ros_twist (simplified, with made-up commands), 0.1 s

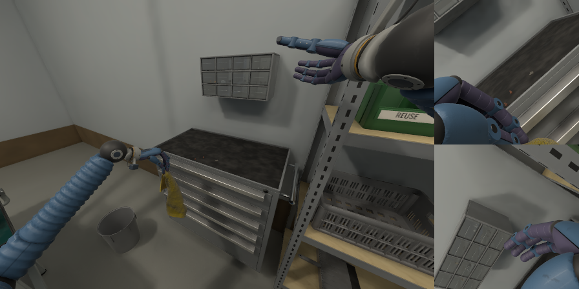R 564 -25 1442, 57 81 15, 79 -50 -35, 116, tips 15 -27 139, 23 111 142, 6 111 142, -11 111 137. L 583 450 981, 26 -26 -93, -88 33 -34, 3, tips 12 -26 144, 21 -43 143, 6 -45 144, -10 -42 138. Head 17 24. Camera 106 30 1412, 85 27 -46, 30 -96 -1

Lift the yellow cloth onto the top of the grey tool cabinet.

right_twist: {linear: {x: 0.000, y: 0.000, z: 0.000}, angular: {x: 0.00, y: 0.00, z: 0.00}}
right_gripper: {position: 0.116}
right_thumb: {thumb_x: 0.000, thumb_y: 0.000, thumb_z: 0.000}
right_index: {index_x: 0.000, index_y: 0.000, index_z: 0.000}
right_middle: {middle_x: 0.000, middle_y: 0.000, middle_z: 0.000}
right_ring: {ring_x: 0.000, ring_y: 0.000, ring_z: 0.000}
left_twist: {linear: {x: 0.000, y: 0.000, z: 0.000}, angular: {x: 0.00, y: 0.00, z: 0.00}}
left_gripper: {position: 0.000}
left_thumb: {thumb_x: 0.000, thumb_y: 0.000, thumb_z: 0.000}
left_index: {index_x: 0.000, index_y: 0.000, index_z: 0.000}
left_middle: {middle_x: 0.000, middle_y: 0.000, middle_z: 0.000}
left_ring: {ring_x: 0.000, ring_y: 0.000, ring_z: 0.000}
head: {pan: 0.00, tilt: 0.00}
